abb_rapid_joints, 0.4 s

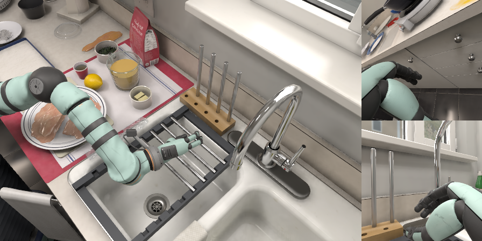R joints -2 119 -115 74 -16 -86 -45, 83 -879 95, 78 -42 -47, -17 -86 48, 26, tips 13 20 104, 18 58 106, 3 59 105. L joints -11 86 51 137 111 -97 72, 397 360 41, 0 0 -100, -100 0 0, 81, tips 13 10 103, 18 -89 104, 3 -89 105. Torso joints 139. Base. Camera -392 -875 775, 61 3 -79, 6 -100 1
T_ROB_R: MoveAbsJ [-2.0,119.0,-114.9,74.0,-16.1,-85.9,-45.5], vmax, fine, tool0;
T_ROB_R: g_MoveTo 26.2;
T_ROB_R: Set_thumb [12.6,19.8,104.4];
T_ROB_R: Set_index [18.1,58.3,105.5];
T_ROB_R: Set_middle [3.2,58.9,105.4];
T_ROB_L: MoveAbsJ [-11.4,86.2,50.5,137.2,110.6,-96.6,72.0], vmax, fine, tool0;
T_ROB_L: g_MoveTo 80.6;
T_ROB_L: Set_thumb [12.8,10.3,103.3];
T_ROB_L: Set_index [17.8,-89.0,104.3];
T_ROB_L: Set_middle [3.4,-89.5,105.3];
Set_torso [139.5];
Set_base [0.0,0.0,0.0];

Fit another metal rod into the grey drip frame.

T_ROB_R: MoveAbsJ [2.7,122.4,-104.5,74.8,-11.8,-64.5,-46.1], vmax, fine, tool0;
T_ROB_R: Set_thumb [12.7,19.5,104.3];
